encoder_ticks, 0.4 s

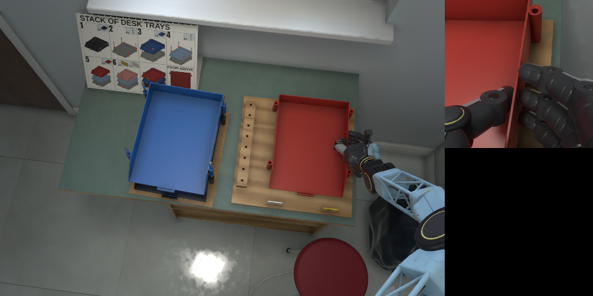R joints 34 83 22 78 -62 -16 111, 906 -164 56, 65 24 -72, 18 -97 -16, 0, tips 0 -13 176, 30 8 177, 0 9 178, -30 10 178. Torso joints 753. Camera 283 157 1522, 33 7 -94, 21 -98 0
2432,2997,2294,2941,1347,1870,3307,0,0,-13,176,30,8,177,0,9,178,-30,10,178,753

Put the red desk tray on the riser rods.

2488,3024,2357,2903,968,1881,3629,0,0,7,166,30,0,173,0,-1,174,-30,-3,173,752
